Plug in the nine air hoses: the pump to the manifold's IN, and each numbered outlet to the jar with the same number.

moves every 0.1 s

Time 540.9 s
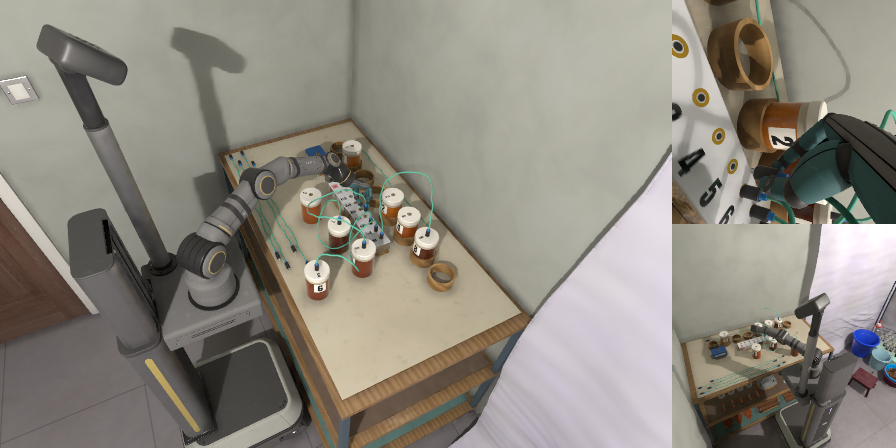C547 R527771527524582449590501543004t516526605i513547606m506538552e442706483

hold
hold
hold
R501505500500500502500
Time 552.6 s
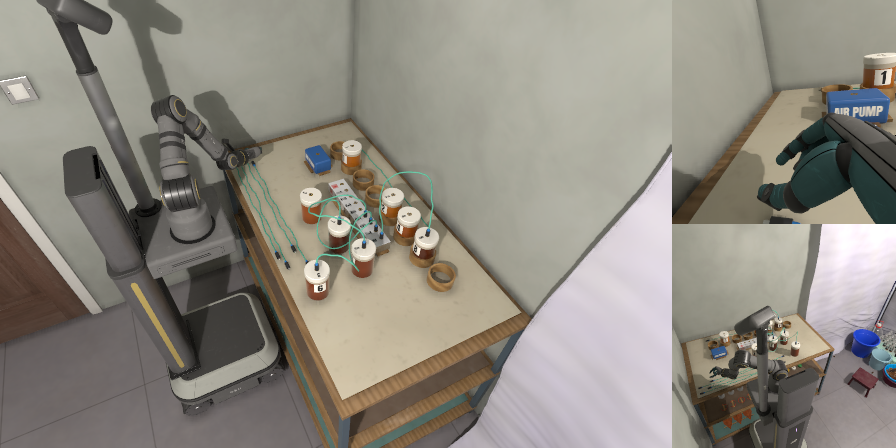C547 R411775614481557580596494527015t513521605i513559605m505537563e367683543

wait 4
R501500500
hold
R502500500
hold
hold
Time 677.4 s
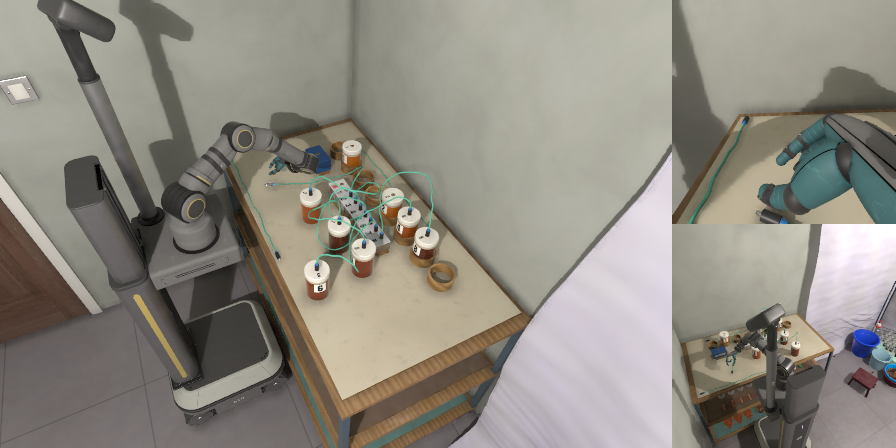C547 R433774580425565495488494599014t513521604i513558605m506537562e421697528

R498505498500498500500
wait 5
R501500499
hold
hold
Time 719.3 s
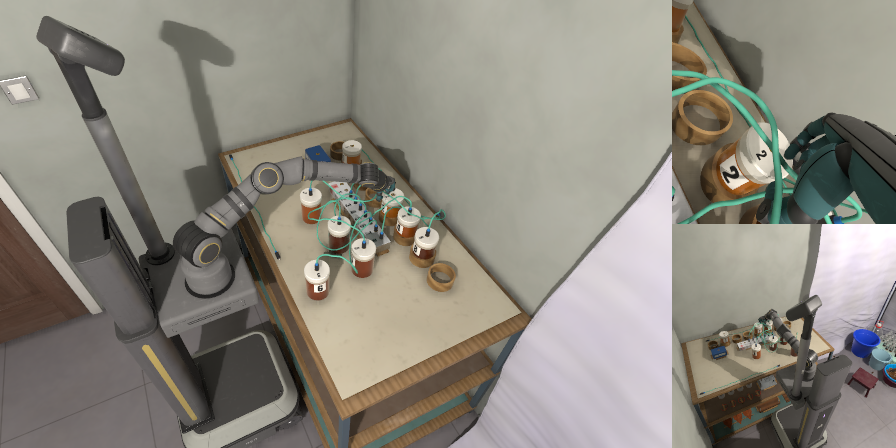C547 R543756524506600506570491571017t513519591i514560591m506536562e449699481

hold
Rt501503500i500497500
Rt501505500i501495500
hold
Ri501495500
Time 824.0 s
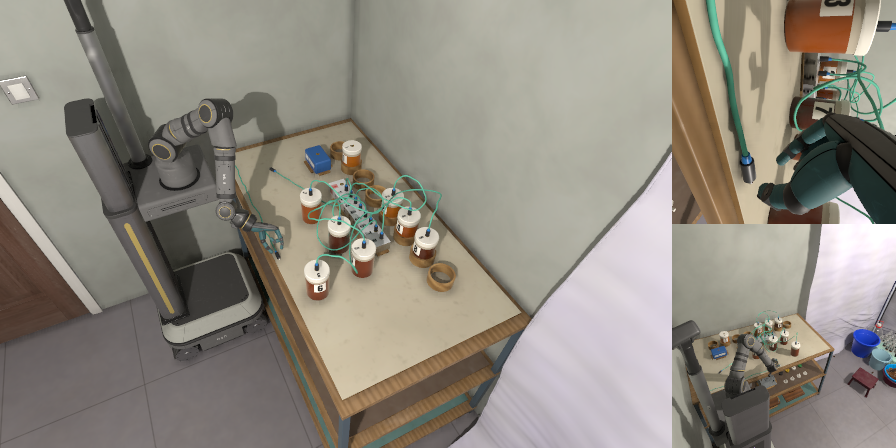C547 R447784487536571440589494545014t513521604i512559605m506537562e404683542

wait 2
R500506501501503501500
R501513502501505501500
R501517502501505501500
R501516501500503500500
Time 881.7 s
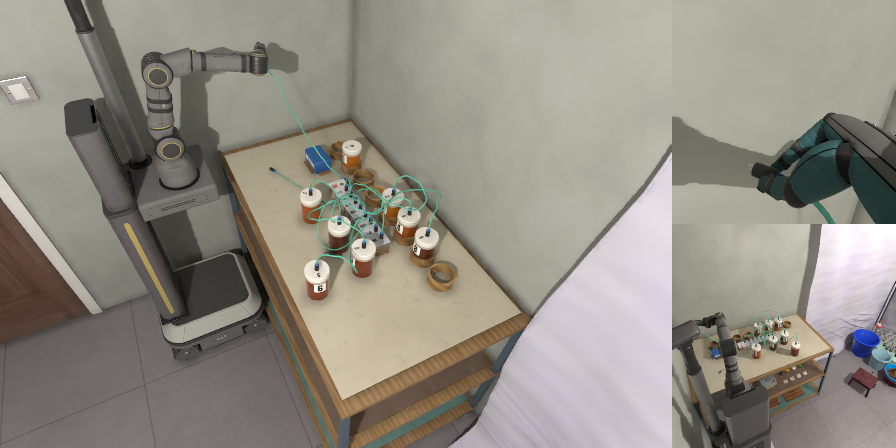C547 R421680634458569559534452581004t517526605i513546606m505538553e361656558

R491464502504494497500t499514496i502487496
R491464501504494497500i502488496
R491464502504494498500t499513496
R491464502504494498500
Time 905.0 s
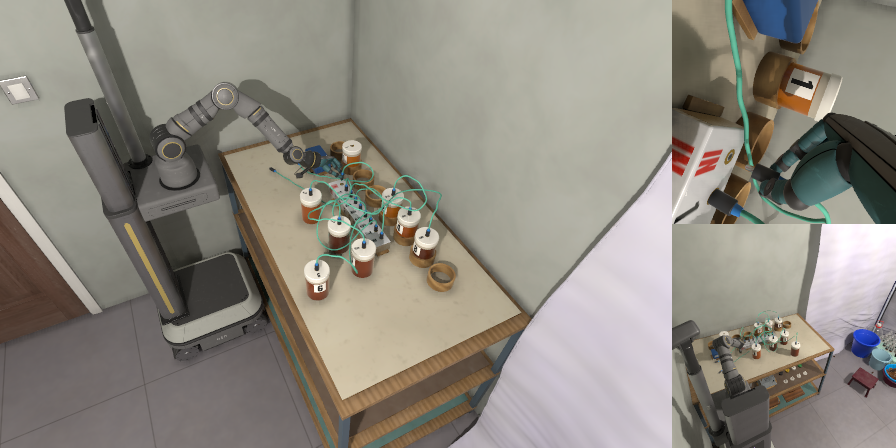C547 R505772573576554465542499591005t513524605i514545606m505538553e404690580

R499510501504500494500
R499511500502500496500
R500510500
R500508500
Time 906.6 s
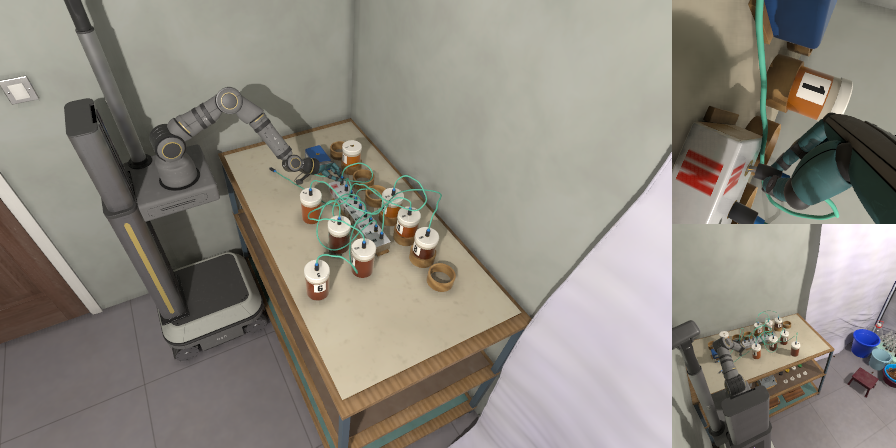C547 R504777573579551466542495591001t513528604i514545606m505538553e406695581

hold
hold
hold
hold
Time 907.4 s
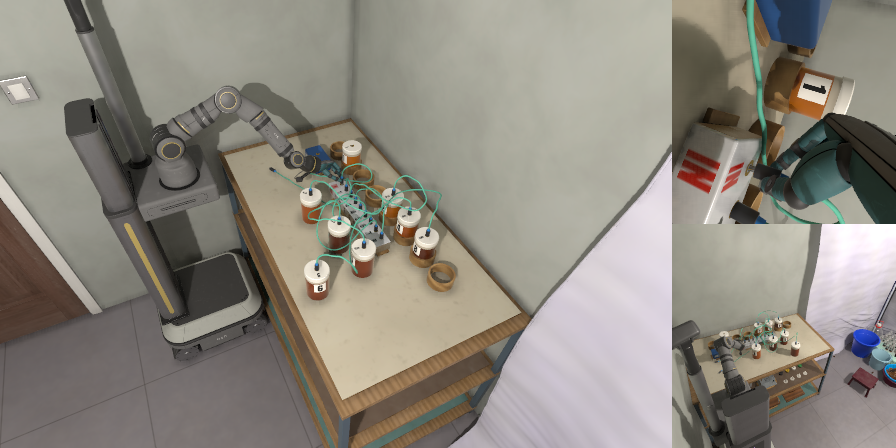C547 R504777573574558466542500591003t514527604i515547607m505538553e406693579

R502501499500500514500t505514496
R502500499500500513500t504513496
R501501498500500510500
Rt503513496i500486495
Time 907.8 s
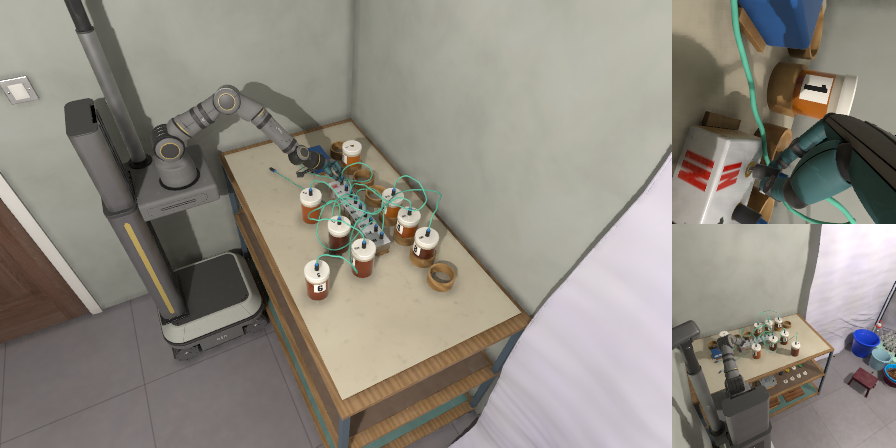C547 R505777573566568466541505591004t515526605i516547607m505538553e407691574

hold
Rt503512496
Ri501488496
Ri501489496
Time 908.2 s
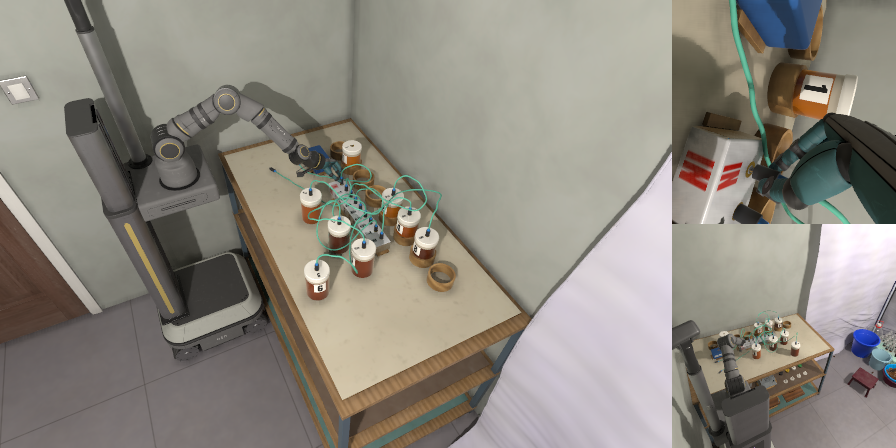C547 R504777573565568466541505591005t516524605i515545606m505538553e407690573

Rt502514496
hold
hold
hold
Rt503519494i501488496
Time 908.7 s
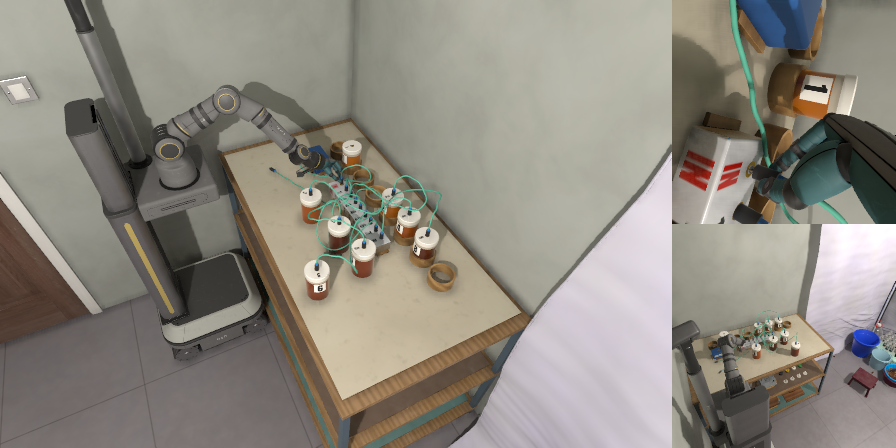C547 R504777573565568467541505591005t516524605i515545606m505538553e407690573

R501502498t504526490i503480492m500499501
R501503498t504531486i504475488
R501504498
R500505499t503529487
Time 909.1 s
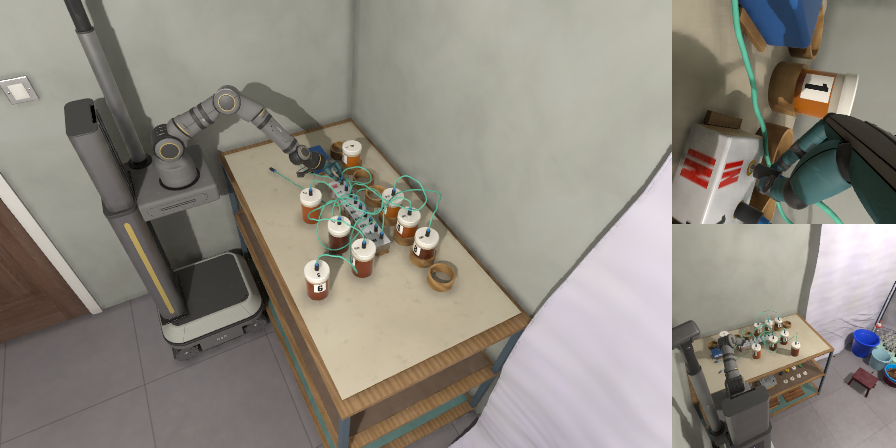C547 R505777572565568466541505591003t516526604i514545606m505537554e407691573

R500506499t503528488m500501499
hold
hold
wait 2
R500506499t504529487i505473487
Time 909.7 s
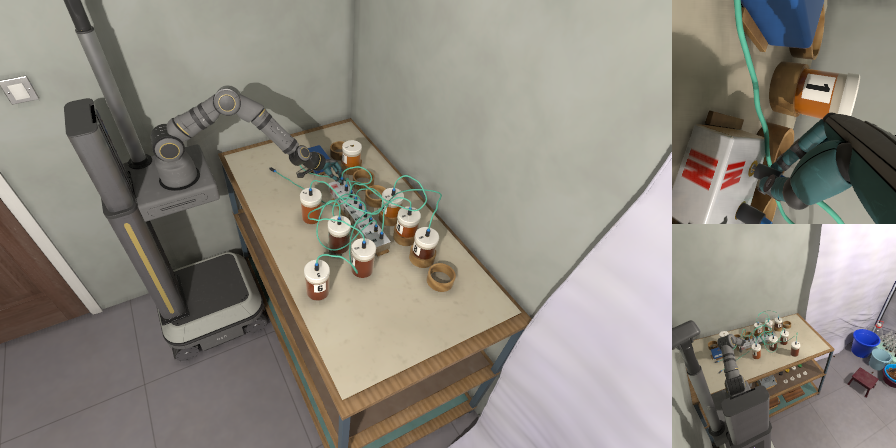C547 R505778572565568466541505591003t515526604i514546606m505538553e407691573

R500509498
R500511498
R500511498
R500511498
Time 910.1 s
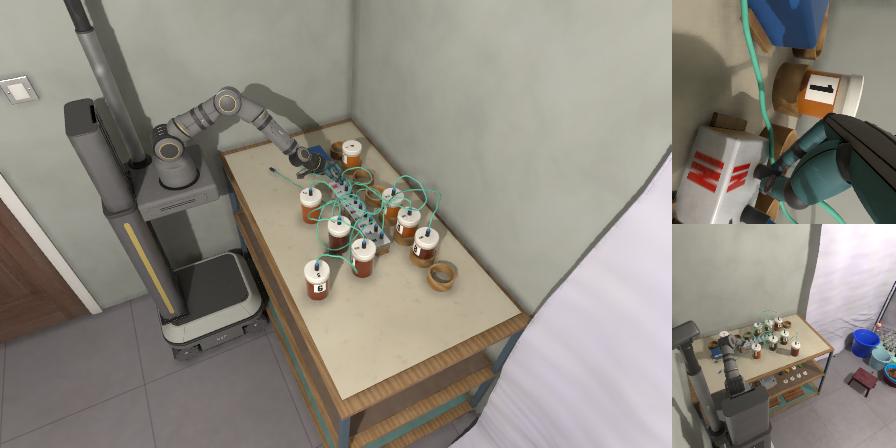C547 R505779572565568467541505591003t515526604i514546606m505538553e407692573

hold
R500505498
R500502498
R500500498
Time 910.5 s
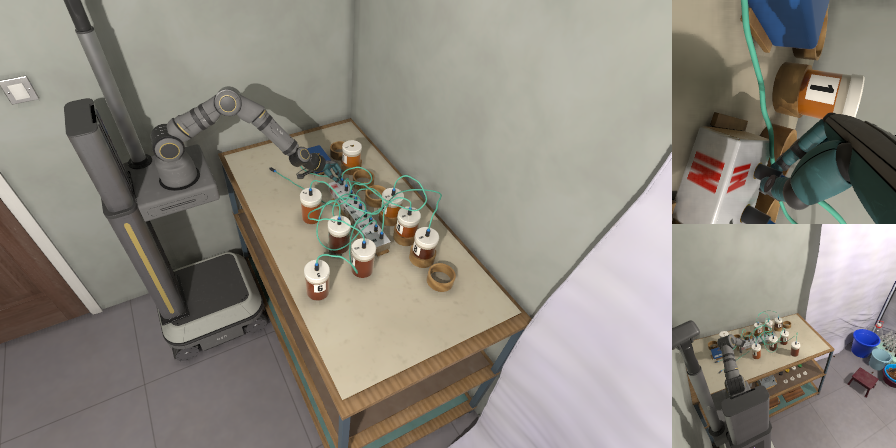C547 R505779572565568466541505591003t515526604i514546606m505538553e407692573

R500498498
hold
hold
hold
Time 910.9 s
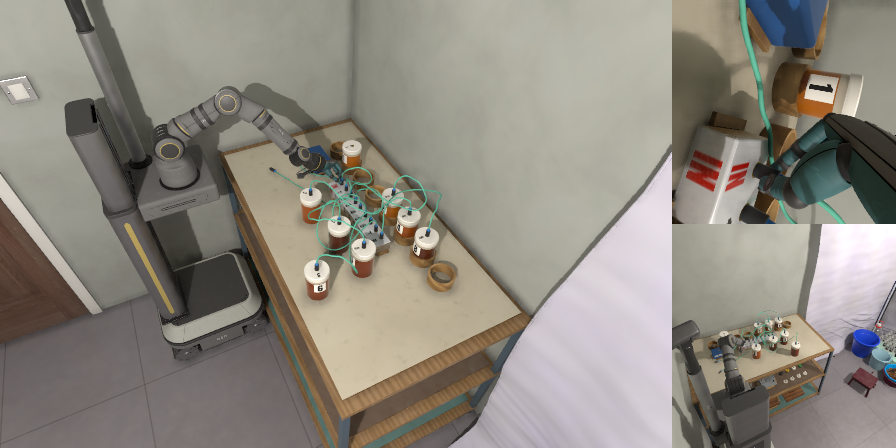C547 R505779572565568467541506591003t516526604i514546606m505538553e407691573

hold
R500498498
R500498499t503523491i504479491
R500499499t501508498i501493498
R500500500t500499500i500501500
R500501501i500501500
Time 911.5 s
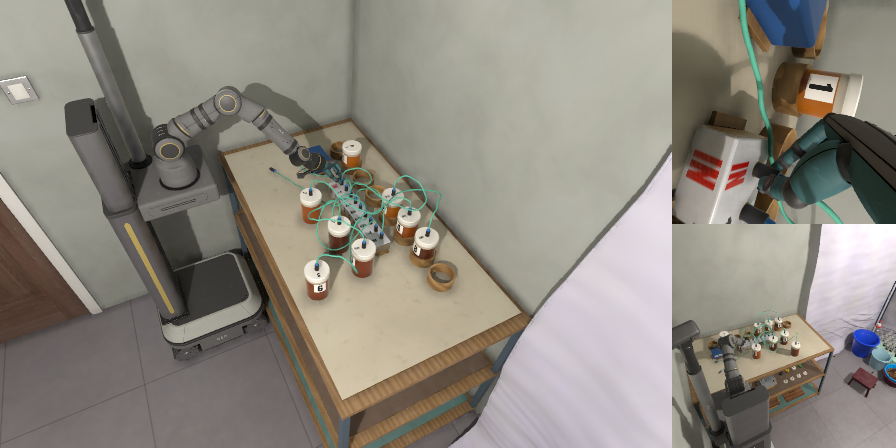C547 R505778572565568466541506591005t516526605i513548607m505538553e407691573

R499500501t500498500i500501500
R497498502t500498500i500502500
R493494503t499495500i499506500m500500501
R489488506t498491500i499512499m500499505
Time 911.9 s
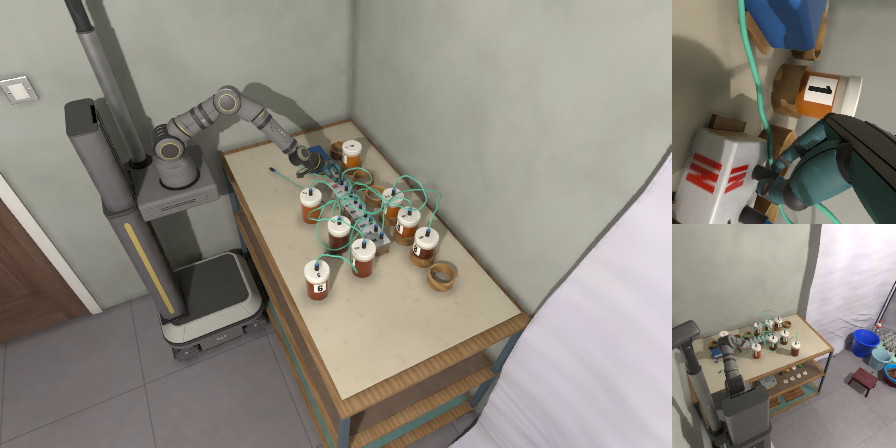C547 R504778573565568466541506591009t516523605i513550607m505538553e407690574

R484481508t497494500i499510499m500499504
R480471508t498498500i500506499m500499506
R477461506t498503500m500501503
R479451500i500499500m500501503
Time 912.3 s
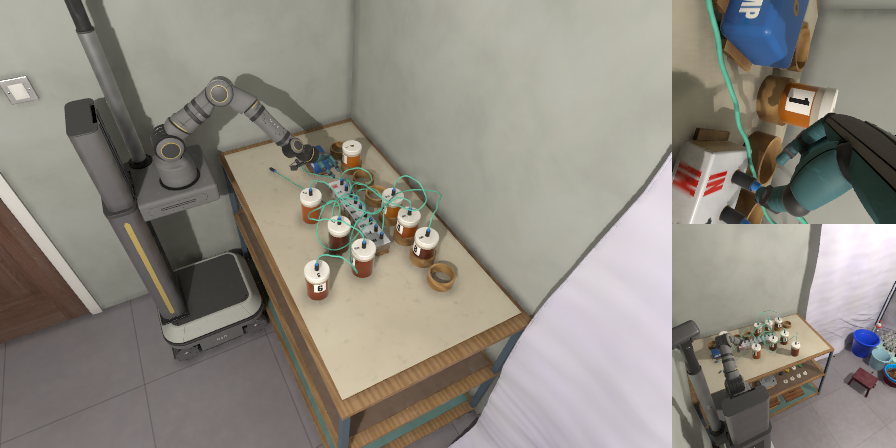C547 R497769575565568466541506591018t514518605i513559606m505537559e400682574

R482446495i500499500m500500502
R486450493m500500502e471468484
R490458493e475476486
R494474495m500500501
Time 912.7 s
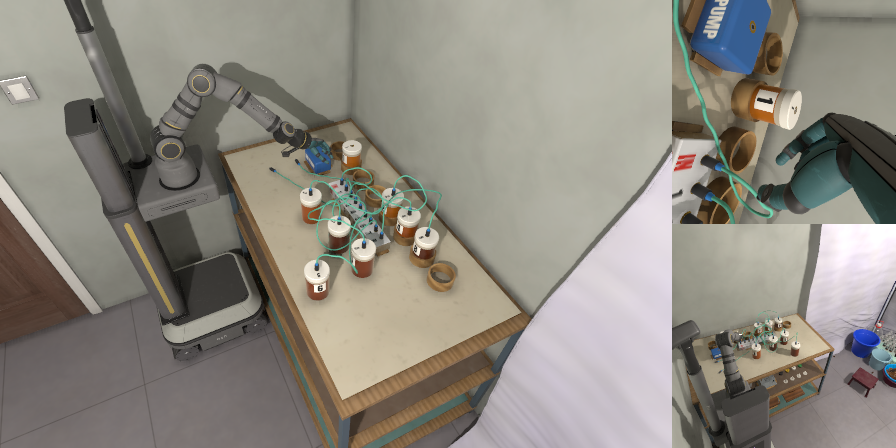C547 R492752574565568466541505591015t513520605i513558606m505537561e390670569

hold
hold
Rm500500501
hold
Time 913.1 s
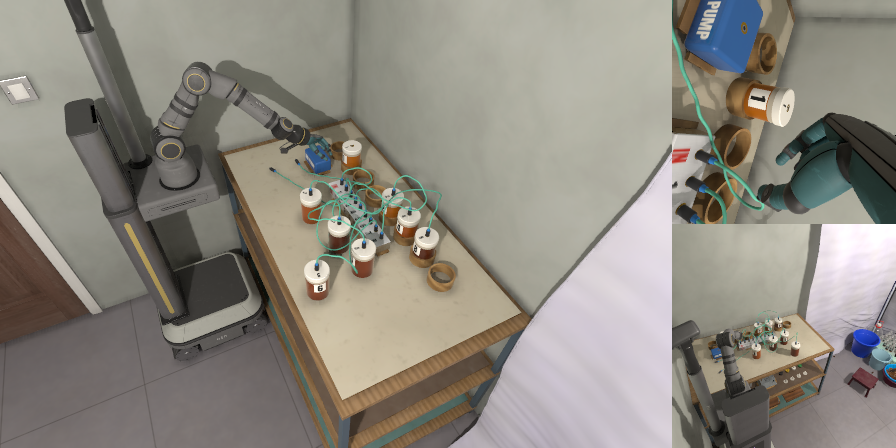C547 R491749573565568466541506591015t513520605i513558606m505537561e388668568

R500500500500500501500
R496501501502502503500m500499501
R492502502504504506500
R486505503508506511500
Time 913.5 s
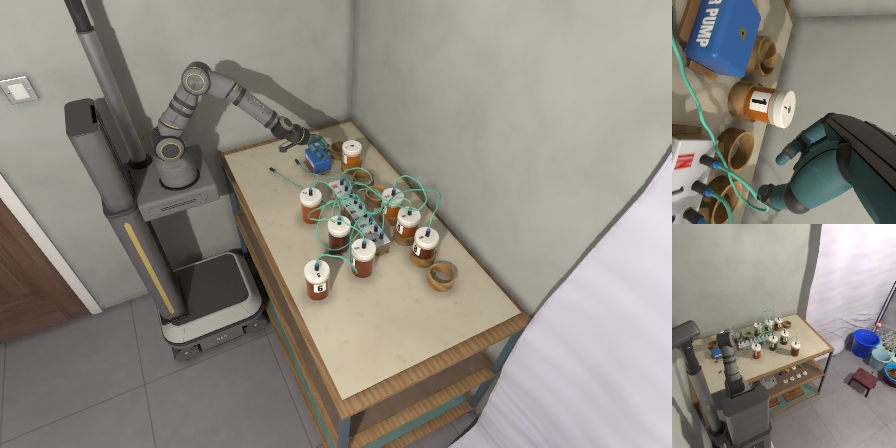C547 R489750574561572466544505590015t513520605i513558606m505536563e388668568

R482506504510508514500
R480507505512509516500
R479507508512509516500
R478508509513509516500
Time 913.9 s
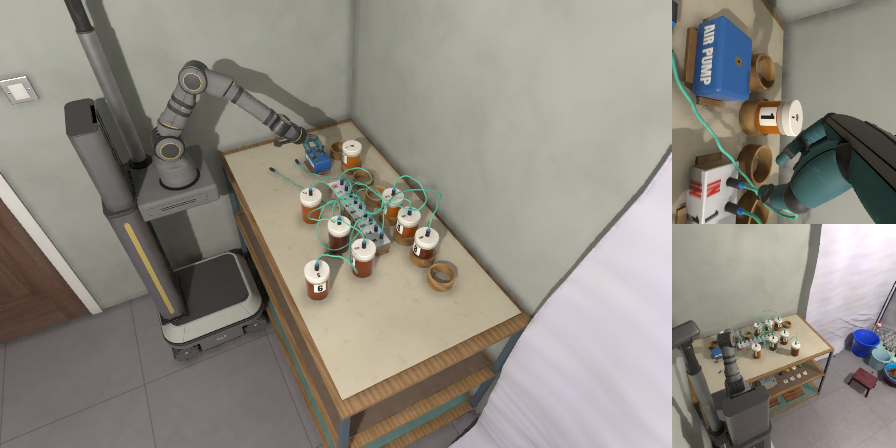C547 R482752576543586472552502586015t513520605i513558606m505536563e386666566

R478509511513509515500
R479509512514510515500
R480509514514509514500
R480509515515509514500
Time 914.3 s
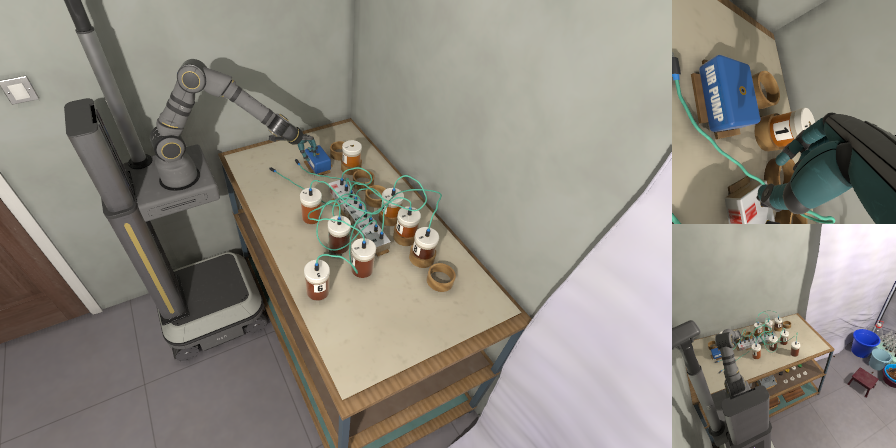C547 R474756581525595483561498579015t513520605i513558606m505536563e384666568

R480509517516508514500
R481509518516508514500
R482509519516508513500
R483510519516508513500
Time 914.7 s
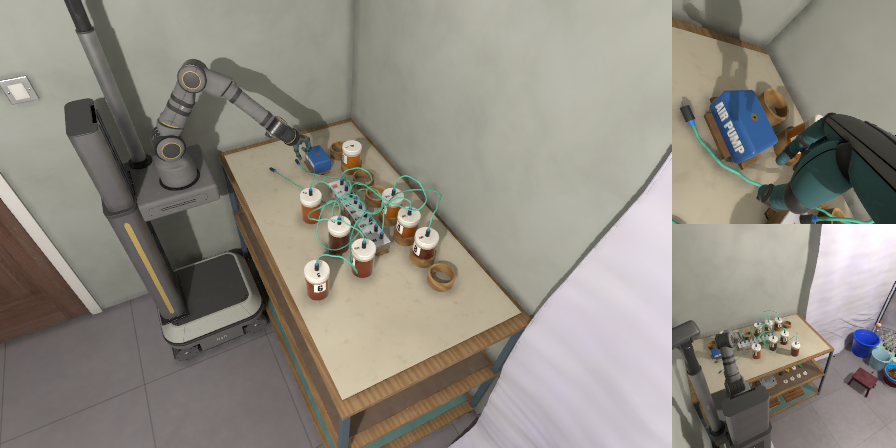C547 R466759588508600500569494572015t513520605i513558606m505536563e385666568

R484510520517508512500
R486510520518508512500
R487510521518507511500
R488510521518507511500
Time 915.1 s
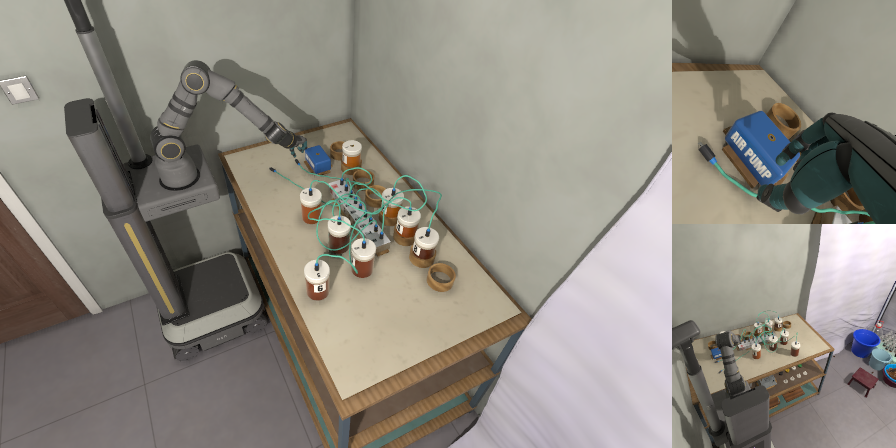C547 R461763596495598521577490564015t513520605i513558606m505536563e387667568

R489511521518507510500
R490511522519507510500
R491512521519507509500
R493512520519506509500
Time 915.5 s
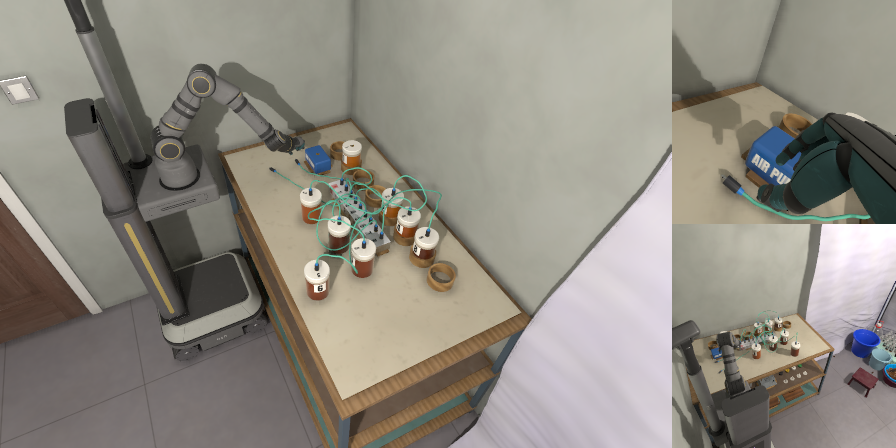C547 R457766604486590542583487554015t513520605i513558606m505536563e391670568

R494512519520506508500
R495513519520506508500
R496515517520506507500
R497521515517505506500
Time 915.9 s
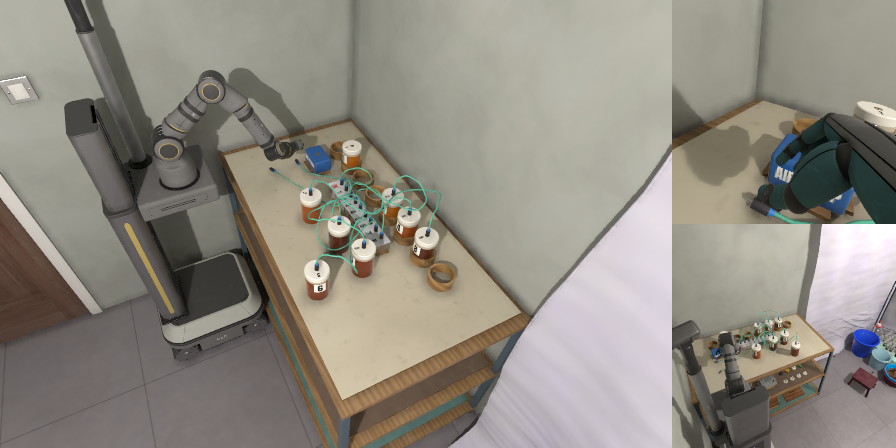C547 R455771611482576563588483545015t513520605i513558606m505536563e397676568

R499525511515504504500
R499526507510503502500
R500522504506502501500
R499514502
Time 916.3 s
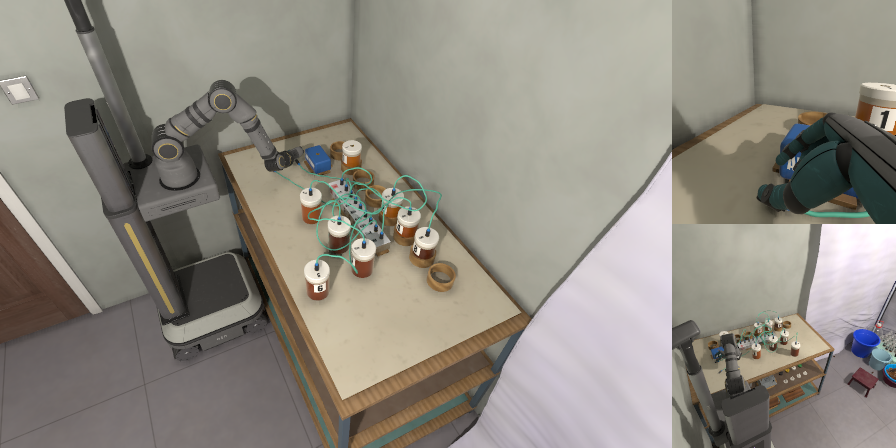C547 R455779614482567572590481540015t513520605i513558606m505536563e404684568

hold
hold
hold
R504511501500501500500
R508521502
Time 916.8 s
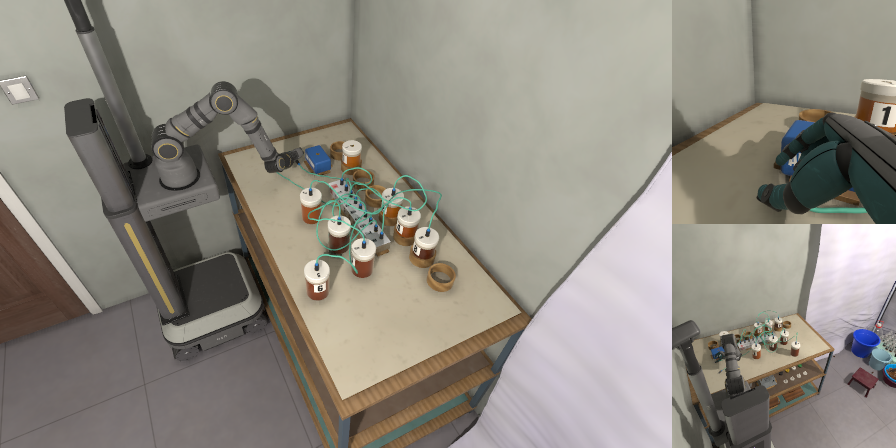C547 R455780614483567572590481539015t513520605i513558606m505536563e406686569

R508527502
R505523501
R502517500
R500511500500500501500
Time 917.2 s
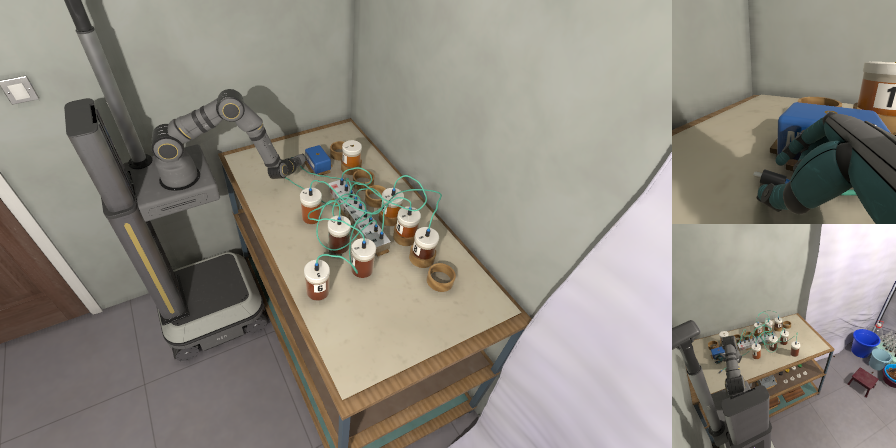C547 R457789615483567572590481539015t513520605i513558606m505536563e410694569

R497506498498496504500
R494503497497492507500
R492503496496488508500
R491502495496487507500
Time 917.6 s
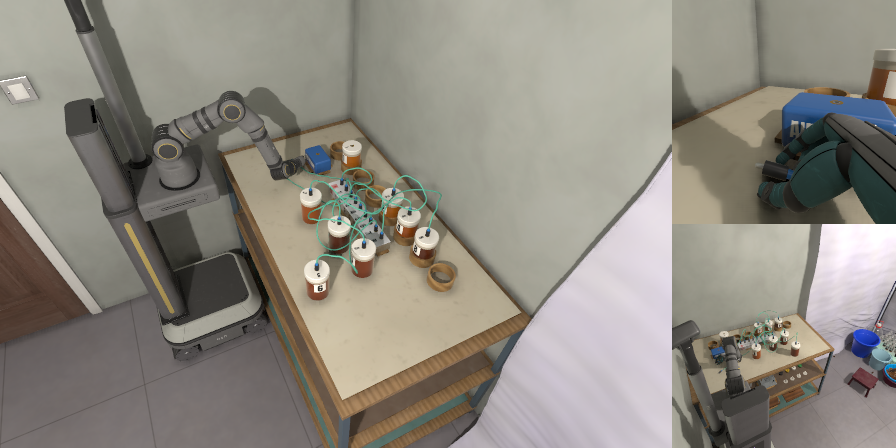C547 R455791614473567569588488546012t514522604i513558606m505536563e410695569

R492501495497488505500
R494500497498490503500t498497500
R498500499499493502500t497496500
R502499501499495501500
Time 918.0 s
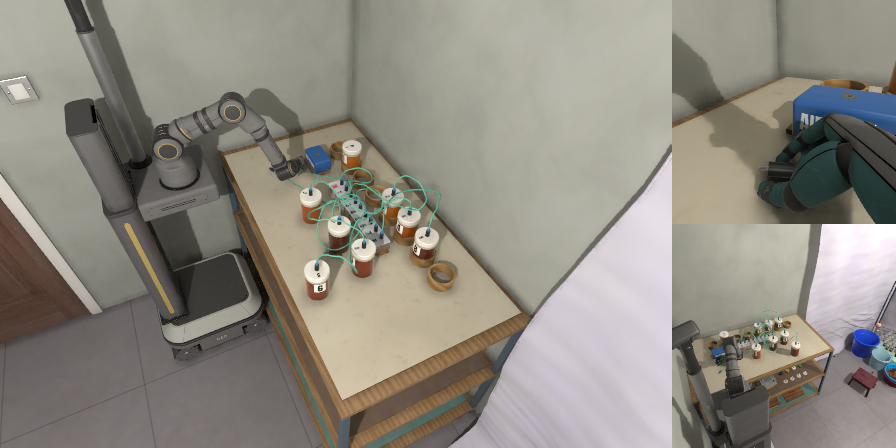C547 R452791613462568563582493557013t514522604i513558606m505536563e410696569

R503499501t497496500
hold
R501500500t497498500
hold
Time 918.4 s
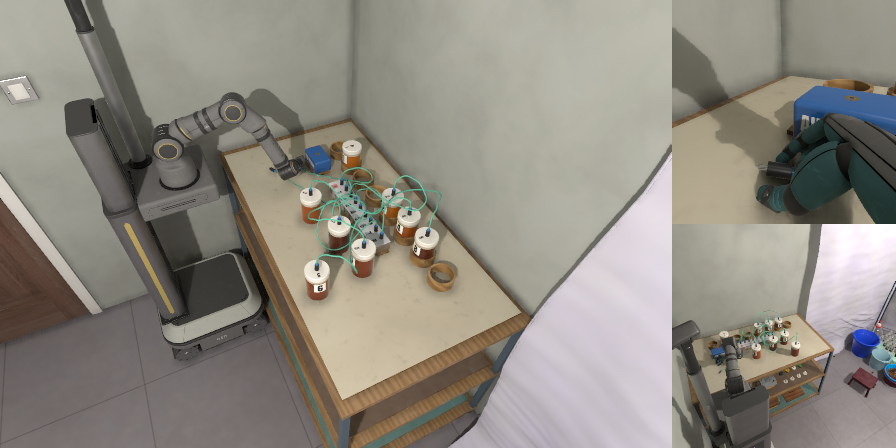C547 R453791613460568561580494559016t513519604i513558606m505536563e411696570

hold
Rt498500500
R502500499500497500500
R504500499500492500500
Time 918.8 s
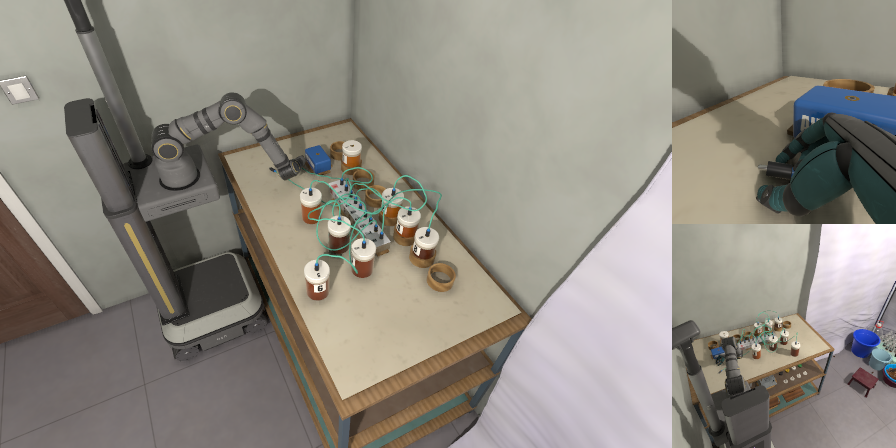C547 R453791613459568561580494560016t513519604i513558606m505536563e411697570

R507501498500487499500
R508502497500484499500t497501501
R506503497500486499500
R504505498t496501500
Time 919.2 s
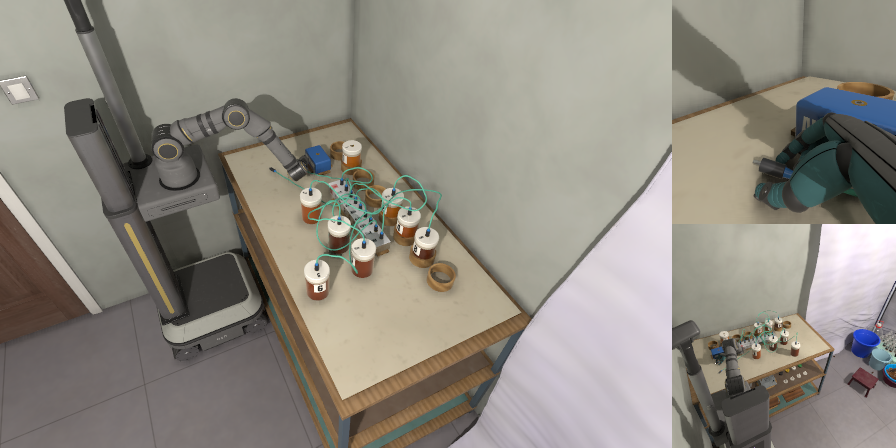C547 R455791612450568553568494573015t516520605i513558606m505536563e413702570

R502506499
R501505499500499500500t493501499
Rt494507499i499495500
R500504499500500500500t495506500
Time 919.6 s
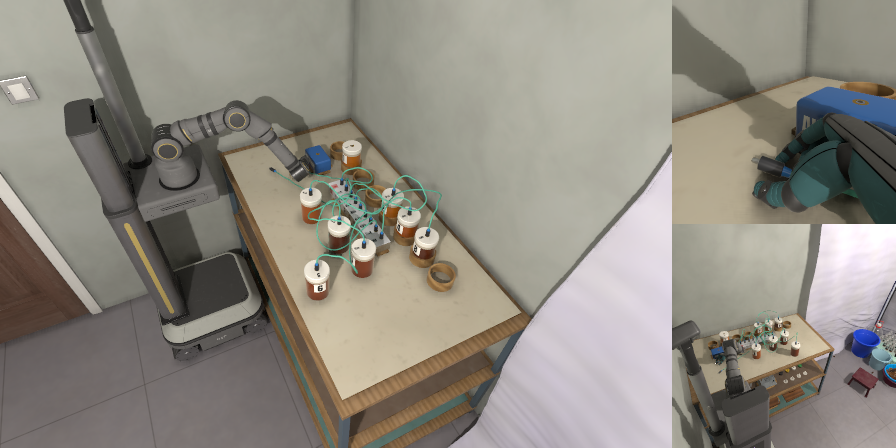C547 R455791612449568552567494574014t517521605i513558606m505536563e413704570

Ri499494500
Rt496506499i500492499
Rt496508499i501491499
R500505500t496509499i501490499
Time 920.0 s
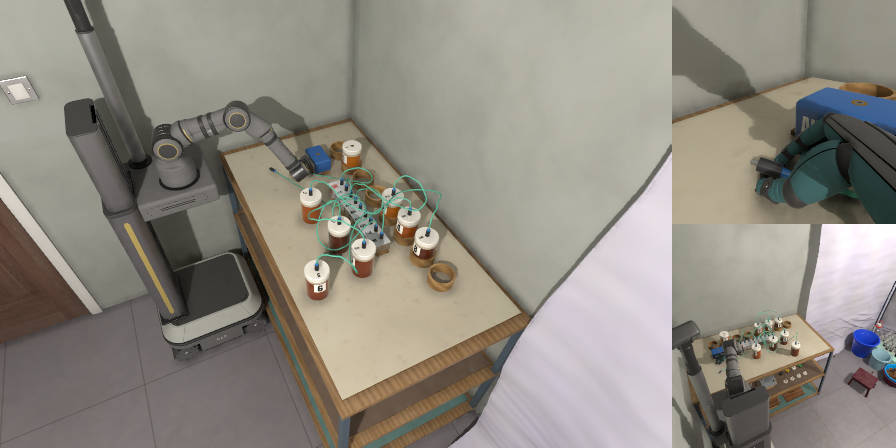C547 R455791612449568553567493574009t517525605i514556607m505536563e413704570

Ri500490499
Rt496506499i500489498
Rt496506499i500488498
Rt496506499i500487498
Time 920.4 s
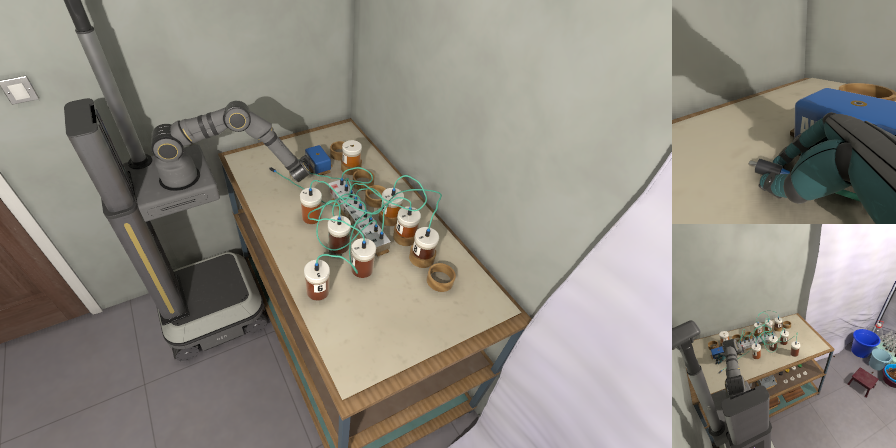C547 R456791612449568553567493574003t516529605i513554607m505536563e413704570

hold
Rt497505498i501487496
Rt498514495i503479493m500500498
Rt500522490i505472487m500500497
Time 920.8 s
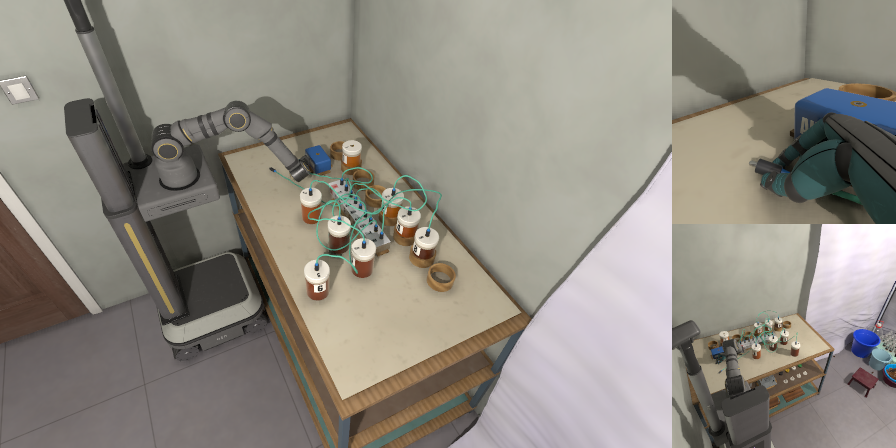C547 R456791612449568553567492574001t515531605i513552607m505536562e413704570

Rt500523489i505470486
Ri505469486m500500497
Rt500521490m500500497
hold
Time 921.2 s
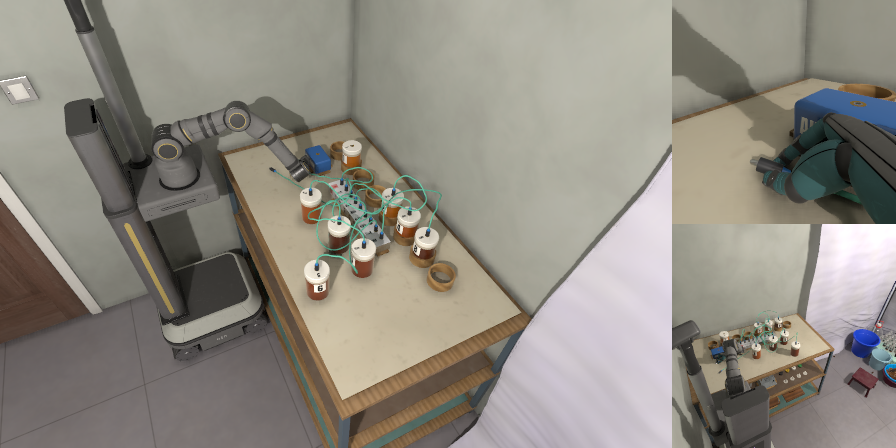C547 R456791612449568553567492574000t515533604i514552607m505536558e413704569

Rt501521491m500500497
hold
hold
Rm500500498
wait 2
R497498499498499500500t501520491i505470486m500501498
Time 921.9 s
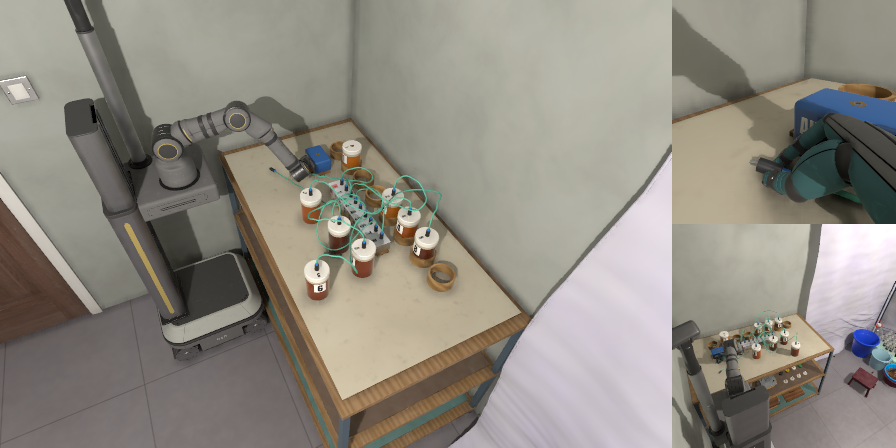C547 R456791612449568553567492574000t515533604i514552607m505536554e413704569

R496490499496499498500
R495478500494498495500i505471487
R495468502491497491500t500517493i504476490
R494464503489496487500t500520492i505475490
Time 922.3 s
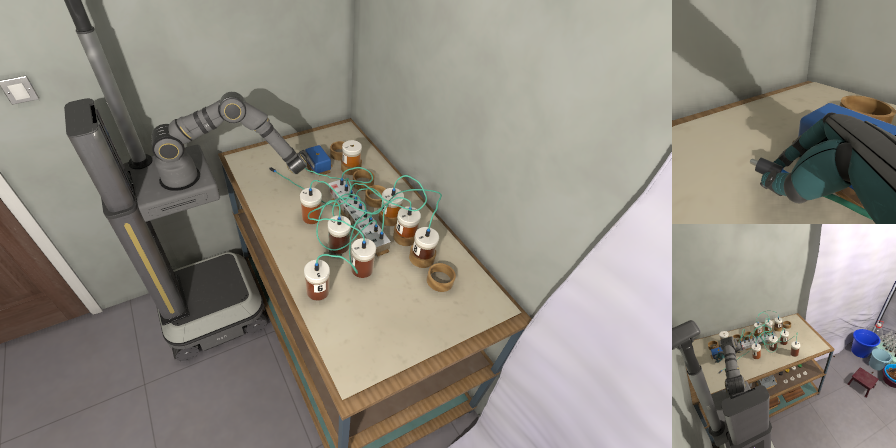C547 R454784612453575546565494576001t516531605i514550607m505537553e410696571

R493464503487496484500i505475489
R492465502486495483500
R492465503486495483500t500521491
R492467503486495483500
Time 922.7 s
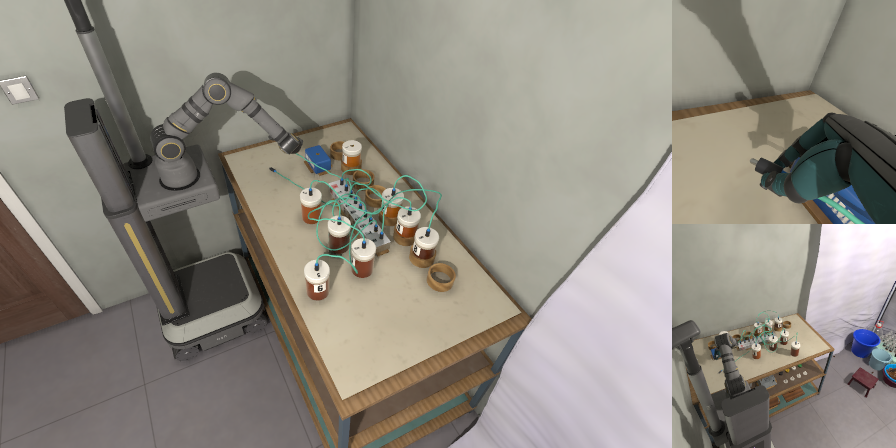C547 R452773613468590531559494580001t516530605i513550607m505537553e399681575

R494469503487495482500
R498474503487495482500
R503479504487495481500
R509485504488495481500
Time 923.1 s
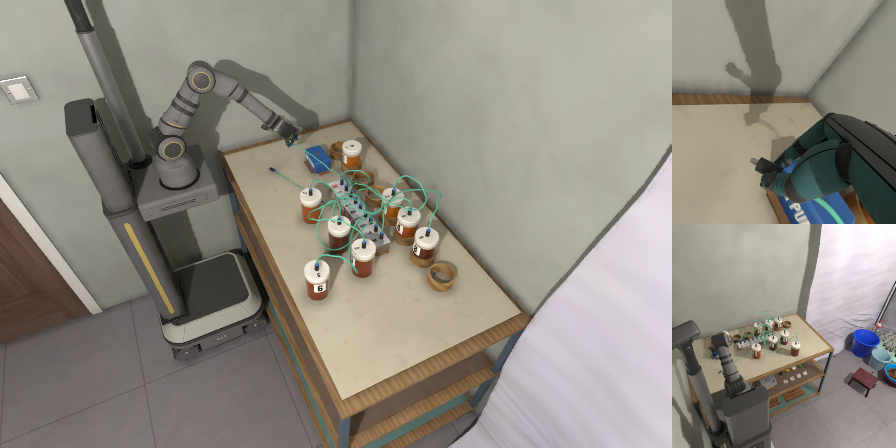C547 R452764613488598515553494584001t516530605i513550607m505537553e388671575

R513490504488494481500t499516494i503481493
R516494504489495481500t499510497i503487496
R517495504489495481500
R517496504489495480500t499512496
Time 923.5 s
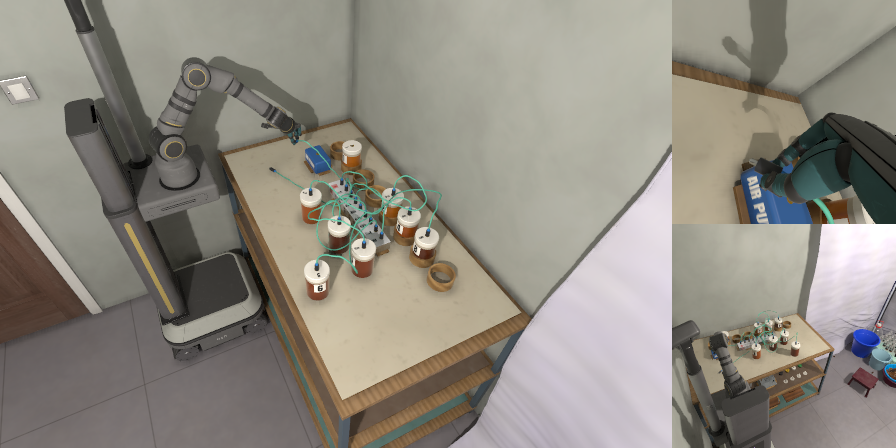C547 R458762614510599502546494588002t515529605i515550607m505537553e384668576

R517496504489495480500
R517496504490495479500i500486495
R517496504491495479500
R516496503491495479500t501512496
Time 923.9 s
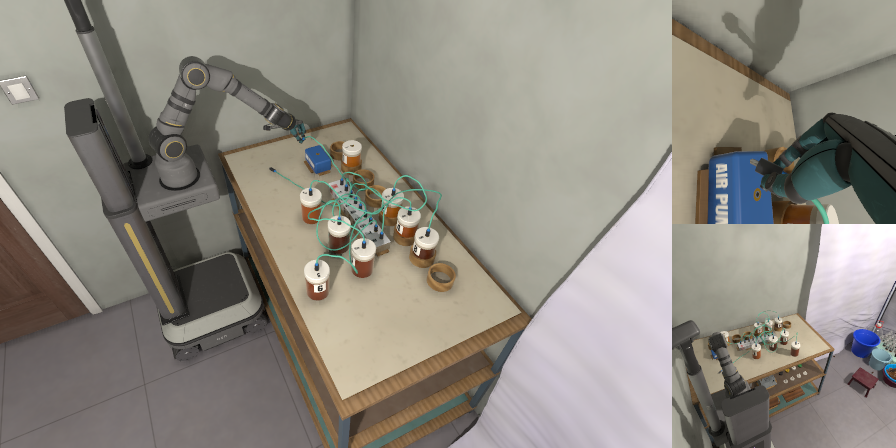C547 R465760616535593492539494592002t515529605i513550607m505537553e383668577

R516498503491495480500
R516501502492495480500
R518504500492495479500
R519508497493495479500
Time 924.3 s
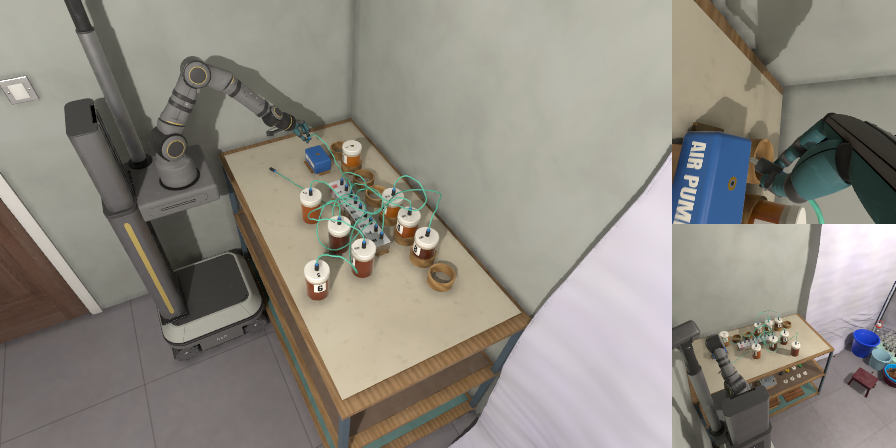C547 R471761616556581486532494595002t516529605i513550607m505537553e382670581

R520511496493495479500t500515495i503485495
R518513495494496481500t500517494i503483494
R515512495495497483500t500519493i503481493
R511509496497498488500t500521492i503479492
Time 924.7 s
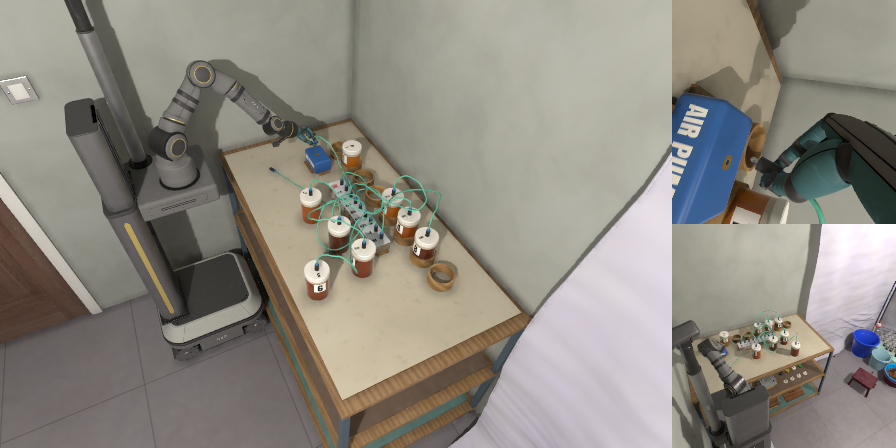C547 R477765615573566484526494596001t516530605i513550607m505537553e383677592

R507506497498498491500t500518493i504481493e500515516
R504503498t499512496i502486496e499509510
hold
R501500499t503510496i495488495
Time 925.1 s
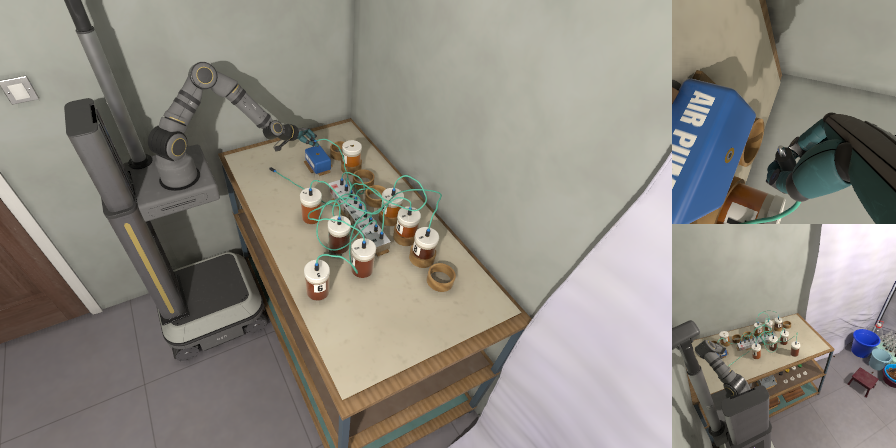C547 R479766614577562484525494597000t513536603i515543605m505537553e383681596

Ri499493497
Rt501505498i501492496
Ri501492497
Rt501507498i502491497
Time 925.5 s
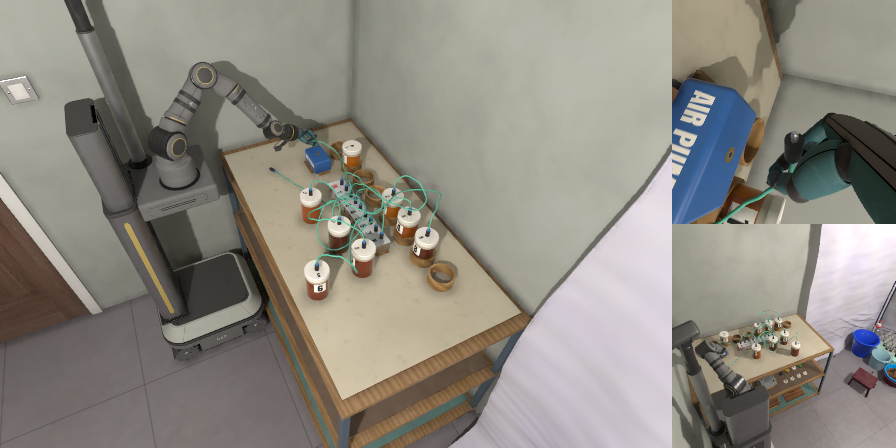C547 R479766614577562484525494597000t512535603i514543605m505537553e383681596

Rt502509497i502489496
R500501499t502511496i502487494
Rt503513495i502485493
Rt503515494i502484492
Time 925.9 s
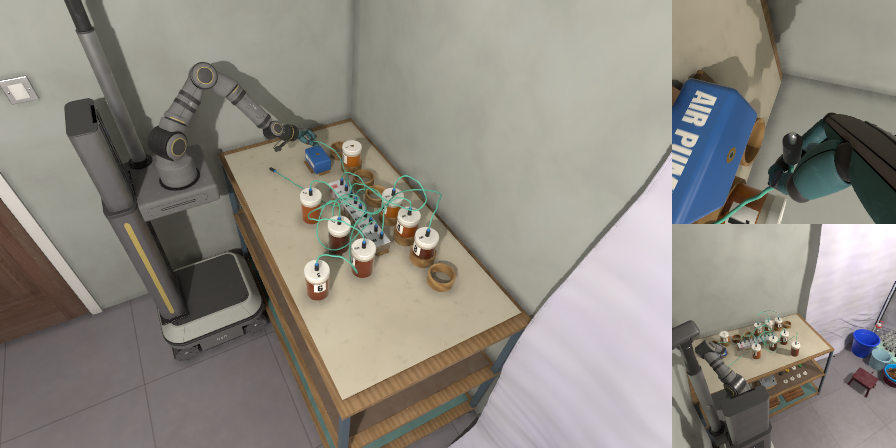C547 R479766614577562484525494597000t510535603i514541605m505537553e383681597

Rt504517493i503483491
hold
Ri503483491
hold
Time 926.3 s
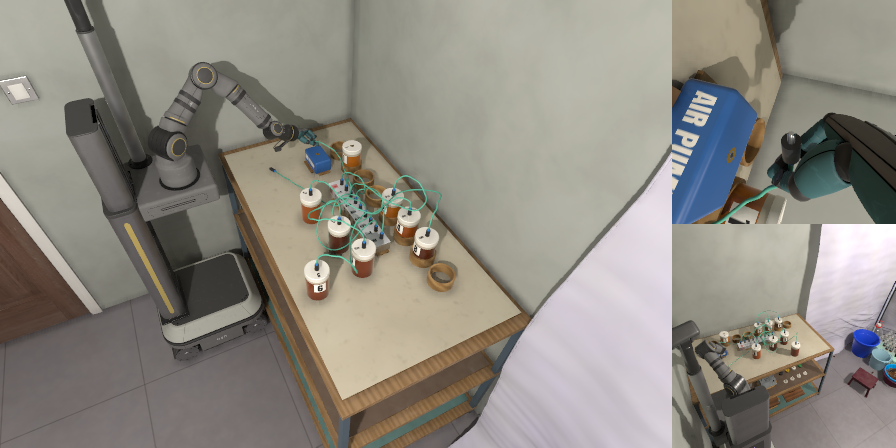C547 R479766614577562484525494597000t508538602i515540604m505537553e383681597

hold
hold
Ri503485492
Rt507511495i502489494
